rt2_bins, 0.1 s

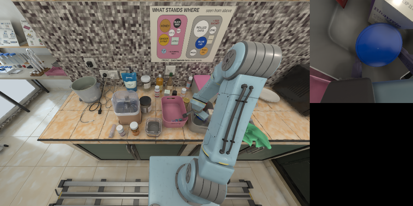R 452 -113 936, 16 -22 -96, -81 -59 0, 72. Base. Head 0 49. Camera 18 185 1557, 66 0 -75, 0 -100 0

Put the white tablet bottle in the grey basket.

0 127 130 128 128 128 128 0 128 128 128 128 128
